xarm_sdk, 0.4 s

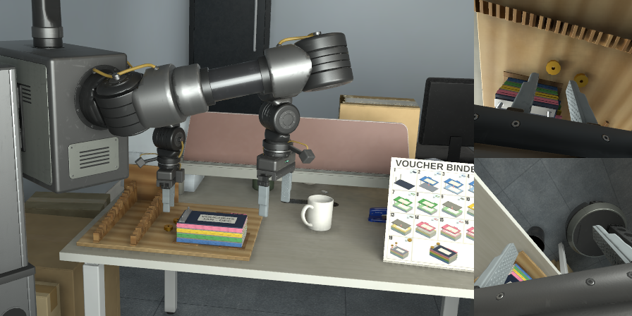R 432 -329 995, 0 0 -100, -96 -29 0, 110. L 497 150 844, -1 0 -100, 79 61 -1, 42. Base. Camera -626 -1259 1489, 68 68 -27, 71 -70 3
right.set_servo_cartesian([431.8, -329.4, 994.6, -179.9, 0.1, -73.1])
right.set_gripper_position(850)
left.set_servo_cartesian([497.4, 149.7, 843.7, -179.6, -0.1, 127.4])
left.set_gripper_position(321)
base.move(0.0, 0.0, 0.0)

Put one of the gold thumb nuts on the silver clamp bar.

right.set_servo_cartesian([431.8, -330.3, 994.1, -179.9, 0.0, -73.1])
left.set_servo_cartesian([496.3, 150.4, 822.6, -179.7, -0.2, 127.4])
